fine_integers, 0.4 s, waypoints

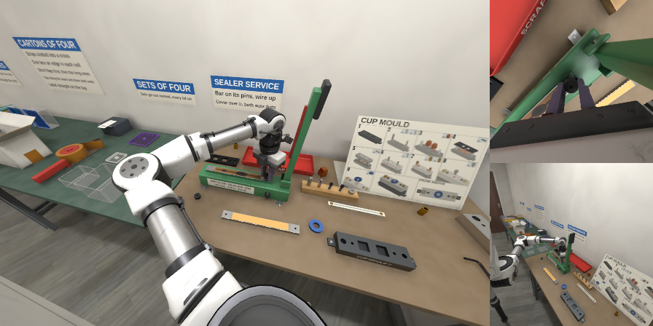R 703 75 892, 0 -3 -100, -49 -87 3, 24. Base. Camera 251 25 1338, 73 22 -65, 29 -96 0
70299,7511,89202,30110,-7861,45,2430,0,0,0

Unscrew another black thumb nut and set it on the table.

70479,7546,89636,31104,-1004,14,29,19,0,2
